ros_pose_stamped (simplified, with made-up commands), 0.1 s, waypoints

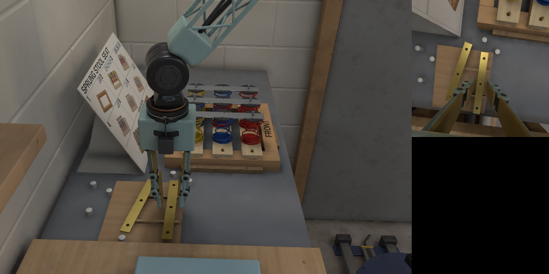R 906 -100 902, 0 0 -100, -96 30 0, 38. Base. Camera 1049 647 1575, -24 -80 -55, -96 28 2
pose: {position: {x: 0.9064, y: -0.1000, z: 0.9017}, orientation: {x: -0.593, y: 0.805, z: 0.002, w: 0.001}}
gripper: {position: 0.0384}
base: {forward: 0.0000, left: 0.0000, turn_left: 0.000}

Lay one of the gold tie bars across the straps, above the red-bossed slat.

pose: {position: {x: 0.9063, y: -0.1001, z: 0.8888}, orientation: {x: -0.593, y: 0.805, z: 0.002, w: 0.002}}
base: {forward: 0.0001, left: 0.0004, turn_left: 0.000}
